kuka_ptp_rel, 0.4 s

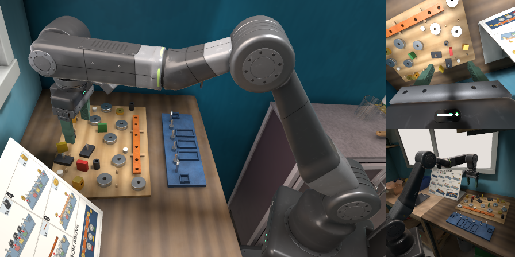R joints -18 53 41 0 86 2, 719 143 1025, 0 0 -100, -27 96 0, 80. Torso joints 443. Base. Camera 335 555 1509, 18 -75 -64, -92 -36 17

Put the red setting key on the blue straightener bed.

PTP_REL {A1 -0.13, A2 2.50, A3 4.92, A4 -0.04, A5 -7.67, A6 0.12}
GRIP(44.2)
